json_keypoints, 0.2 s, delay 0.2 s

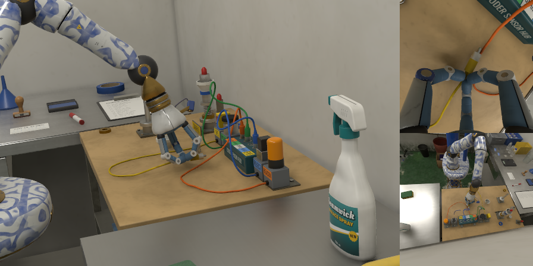R 562 158 23, 31 -14 -94, 6 -98 17, 2, tips 0 -11 132, 6 7 130, -7 4 130. Base. Camera 353 -1364 535, 16 95 -28, 98 -19 -9
{"arm": {"points": [524.0, 175.5, 135.2, 560.9, 169.2, 20.6, 562.2, 147.2, 24.4], "thumb": [0.0, -10.9, 131.8], "index": [5.5, 6.8, 130.3], "middle": [-6.6, 4.3, 129.8]}, "base": [0.0, 0.0, 0.000]}

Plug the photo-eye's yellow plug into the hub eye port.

{"arm": {"points": [524.3, 176.3, 153.8, 561.2, 168.6, 39.4, 562.4, 149.0, 42.9], "thumb": [0.0, -3.3, 127.0], "index": [0.3, 0.1, 124.7], "middle": [-0.3, 0.2, 124.9]}, "base": [0.0, -0.1, 0.000]}
